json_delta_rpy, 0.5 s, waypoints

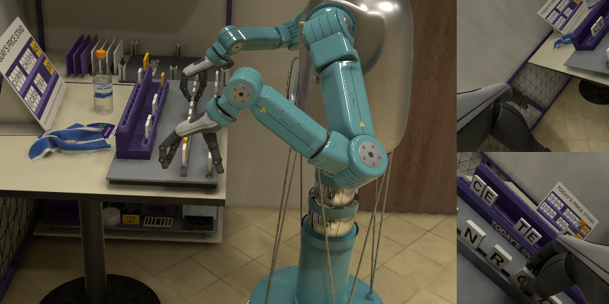R 484 -181 860, 5 2 -100, 98 20 6, 6, tips 15 35 125, 24 56 125, 6 55 126. L 304 464 974, 0 0 -100, -100 0 0, 96, tips 15 12 123, 21 -106 124, 4 -106 125. Base. Camera 1 1589 1599, 18 -87 -45, -97 -22 4

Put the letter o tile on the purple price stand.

{"right": {"position": {"x": 17.9, "y": 37.8, "z": 73.4}, "grip": 0.00, "thumb": {"thumb_x": 1.3, "thumb_y": 14.0, "thumb_z": -3.5}, "index": {"index_x": -0.9, "index_y": -3.7, "index_z": -1.9}, "middle": {"middle_x": 0.1, "middle_y": -5.9, "middle_z": -3.6}}, "left": {"position": {"x": 0.2, "y": 0.0, "z": 0.2}}}
